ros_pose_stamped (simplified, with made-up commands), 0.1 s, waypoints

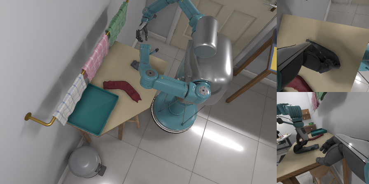R 436 -284 879, -42 72 -55, 80 58 16, 26, tips 15 26 124, 21 67 125, 4 67 125. L 379 -41 850, -46 46 -76, -53 54 65, 2, tips 15 -33 125, 22 -51 126, 4 -49 126. Base. Camera 464 761 2213, -3 -41 -91, -99 -14 10
right_pose: {position: {x: 0.4357, y: -0.2841, z: 0.8795}, orientation: {x: -0.366, y: -0.801, z: -0.274, w: 0.387}}
right_gripper: {position: 0.0261}
right_thumb: {thumb_x: 0.0153, thumb_y: 0.0262, thumb_z: 0.1243}
right_index: {index_x: 0.0208, index_y: 0.0672, index_z: 0.1253}
right_middle: {middle_x: 0.0040, middle_y: 0.0673, middle_z: 0.1250}
left_pose: {position: {x: 0.3791, y: -0.0410, z: 0.8504}, orientation: {x: 0.357, y: -0.867, z: -0.322, w: 0.133}}
left_gripper: {position: 0.0021}
left_thumb: {thumb_x: 0.0149, thumb_y: -0.0329, thumb_z: 0.1254}
left_index: {index_x: 0.0215, index_y: -0.0515, index_z: 0.1260}
left_middle: {middle_x: 0.0042, middle_y: -0.0487, middle_z: 0.1261}
base: {forward: 0.0000, left: 0.0000, turn_left: 0.000}

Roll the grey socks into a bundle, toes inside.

right_pose: {position: {x: 0.4359, y: -0.2837, z: 0.8800}, orientation: {x: -0.368, y: -0.803, z: -0.270, w: 0.384}}
right_gripper: {position: 0.0263}
right_thumb: {thumb_x: 0.0152, thumb_y: 0.0263, thumb_z: 0.1243}
right_index: {index_x: 0.0210, index_y: 0.0678, index_z: 0.1254}
right_middle: {middle_x: 0.0040, middle_y: 0.0675, middle_z: 0.1247}
left_pose: {position: {x: 0.3866, y: -0.0458, z: 0.8444}, orientation: {x: 0.377, y: -0.840, z: -0.356, w: 0.157}}
left_gripper: {position: 0.0000}
left_thumb: {thumb_x: 0.0161, thumb_y: -0.0489, thumb_z: 0.1204}
left_index: {index_x: 0.0203, index_y: -0.0424, index_z: 0.1226}
left_middle: {middle_x: 0.0050, middle_y: -0.0423, middle_z: 0.1231}
